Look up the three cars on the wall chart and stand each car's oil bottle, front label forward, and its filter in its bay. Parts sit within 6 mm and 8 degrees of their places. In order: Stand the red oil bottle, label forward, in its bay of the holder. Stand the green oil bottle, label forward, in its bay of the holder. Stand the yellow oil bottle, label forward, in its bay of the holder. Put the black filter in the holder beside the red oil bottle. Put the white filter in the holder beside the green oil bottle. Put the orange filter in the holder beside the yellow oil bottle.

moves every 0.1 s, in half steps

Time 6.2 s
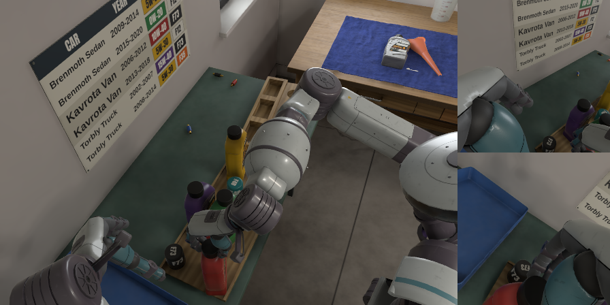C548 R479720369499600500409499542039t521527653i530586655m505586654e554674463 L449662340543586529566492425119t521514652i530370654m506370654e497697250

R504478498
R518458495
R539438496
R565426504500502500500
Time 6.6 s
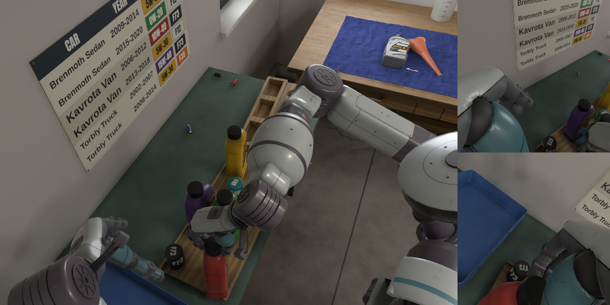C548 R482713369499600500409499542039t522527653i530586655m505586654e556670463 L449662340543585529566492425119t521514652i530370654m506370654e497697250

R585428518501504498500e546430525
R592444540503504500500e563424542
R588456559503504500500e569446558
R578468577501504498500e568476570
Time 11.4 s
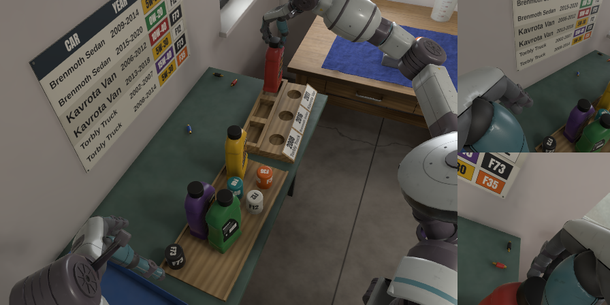C548 R536706584500600502428498569039t521527653i530586655m505586655e655693525 L449662341543586528566492425119t521514652i530370654m506370654e496697250

R501490496
hold
R501490496
hold
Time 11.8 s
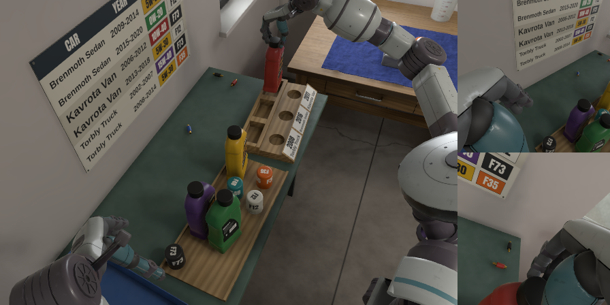C548 R536706583500600502428498569039t521527653i530586655m505586655e655693525 L449662341543586528566492425119t521514652i530370654m506370654e496697250

hold
R501498498504504498500
R498504499505506496500
R497508498
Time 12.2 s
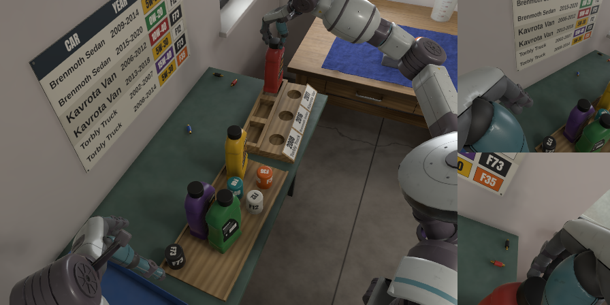C548 R536707583502600504429498571039t521527653i530586655m505586655e655693525 L449662341543586528566492425119t521514652i530370654m506370654e496697250

R500508497502502497500
R501510498
R501510498e507500500
R501516498e510502500
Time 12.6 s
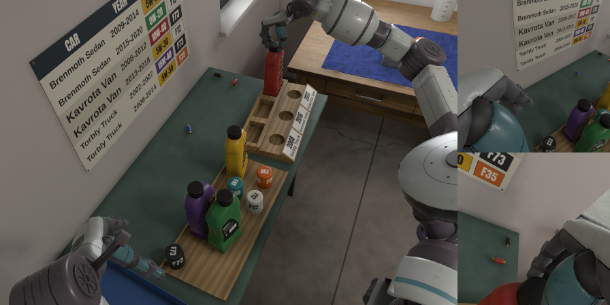C548 R536711583503600505430499571039t521527653i530586655m505586655e655694525 L449662341543586528566492425119t521514652i530370654m506370654e497697250

R502520497e510506500
R501526498e507514500
R500520497e507510500
R500514497e504506501
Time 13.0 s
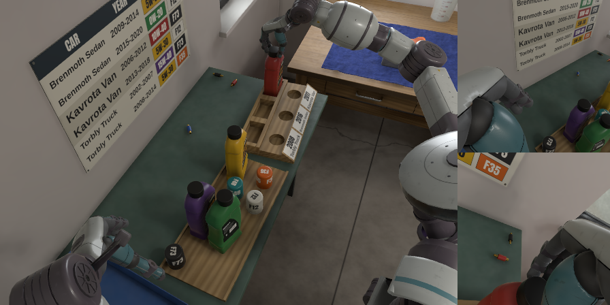C548 R536717583503600505430499571039t521527653i530586655m505586655e657696526 L449662341543586528566492425119t521514652i530370654m506370654e497697249

R501508498e506500499
Re500498500
hold
hold
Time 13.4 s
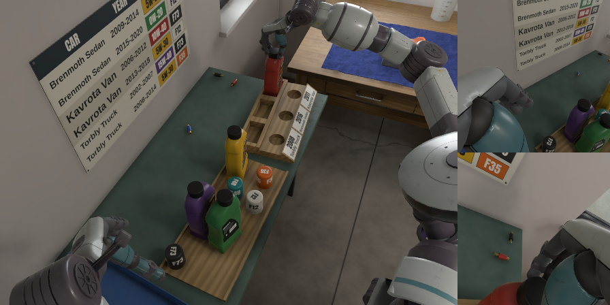C548 R536718583503600505430499571039t521527653i530586655m505586655e657696526 L449662340543586529566492425119t521514652i530370654m506370654e497697250

hold
R501502498t503525494i499482496m501491497
R501500498t501509499i500494499m500497499
R501500498500500500500t500499500i501500500m500501500
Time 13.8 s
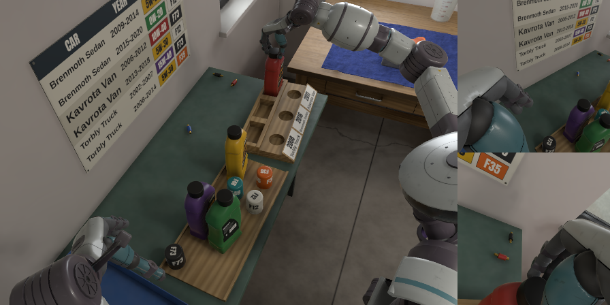C548 R536718583502600505430498571040t521526653i530587655m505587655e658696526 L449662340543586529566492425119t521514652i530370654m506370654e497697250

Ri500501500
R501496498m500501500
R500492497t500499500i499500500
R497478493t501497500i500502500m500502500
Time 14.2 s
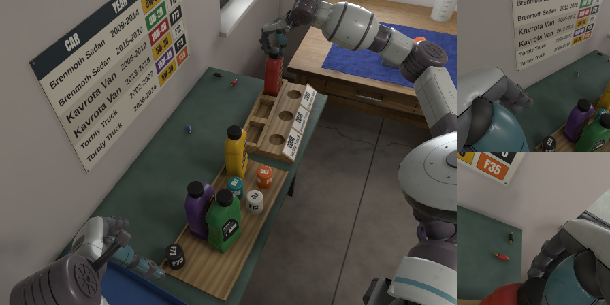C548 R536717583502600505430498571044t521525653i529589655m505589655e658696526 L449662340543586529566492425119t521514652i530370654m506370654e497697250

R496466485500496500500t501494500i500506499m500506499
R492452463500490500500t501493500i500509499m501510499
R484446440500486500500t500492500i500510500m501512499
R477448418500482500500t500491500i500510500m500510500
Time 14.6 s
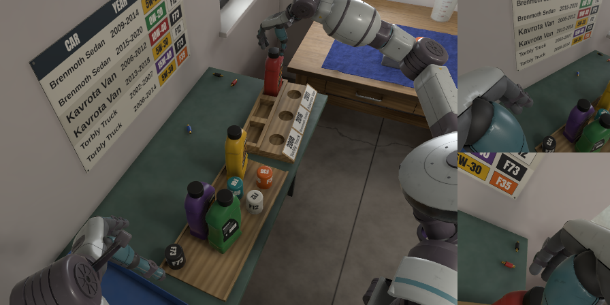C548 R533707574502600505424498566063t521517653i529599655m506602654e657694525 L449662340543586529566492425119t521514652i530370654m506370654e497697250

R473458403500478500500m500505500
R470466396497476500500
R470474393497476500500t500499500e491488499
R470480393497476500500e491488499
